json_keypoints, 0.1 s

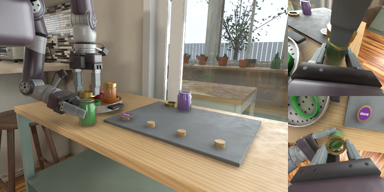R 364 -52 117, 0 0 -100, 21 -98 0, 57. L 362 -48 47, 30 -90 -32, -95 -32 1, 59. Base. Camera -83 -546 245, 83 51 -22, 52 -85 2
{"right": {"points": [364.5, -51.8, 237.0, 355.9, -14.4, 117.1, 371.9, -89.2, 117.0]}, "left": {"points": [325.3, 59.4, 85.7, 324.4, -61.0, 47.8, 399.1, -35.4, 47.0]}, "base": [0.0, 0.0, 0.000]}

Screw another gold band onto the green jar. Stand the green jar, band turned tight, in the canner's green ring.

{"right": {"points": [363.5, -50.5, 234.3, 356.0, -17.9, 114.3, 369.8, -83.0, 114.3]}, "left": {"points": [325.1, 59.3, 85.9, 329.0, -59.5, 47.9, 394.3, -37.2, 47.3]}, "base": [-0.1, 0.0, 0.000]}
